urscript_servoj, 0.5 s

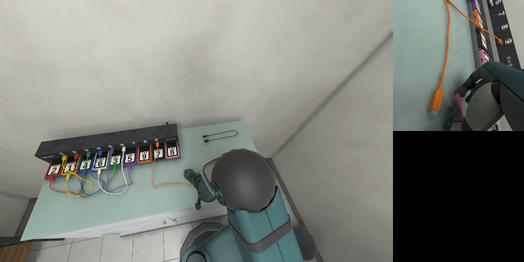R joints -86 44 132 -39 -35, 95 460 -2, 36 17 -92, -41 91 1, 10, tips 17 29 106, 18 64 107, 6 44 74. Torso joints 863. Base. Head 60 55. Camera -24 236 784, 29 50 -82, 87 -50 0
servoj([-1.5090, 0.7667, 2.2965, -0.6761, -0.6187])
rq_move(228)
set_thumb([0.017, 0.029, 0.106])
set_index([0.018, 0.064, 0.107])
set_middle([0.006, 0.044, 0.074])
set_torso([0.863])
set_base([0.000, 0.000, 0.0000])
set_head([1.0458, 0.9593])

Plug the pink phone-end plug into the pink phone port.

servoj([-1.5067, 0.7704, 2.2991, -0.6786, -0.6227])
rq_move(251)
set_thumb([0.017, 0.034, 0.106])
set_index([0.018, 0.057, 0.108])
set_base([0.000, 0.000, -0.0003])
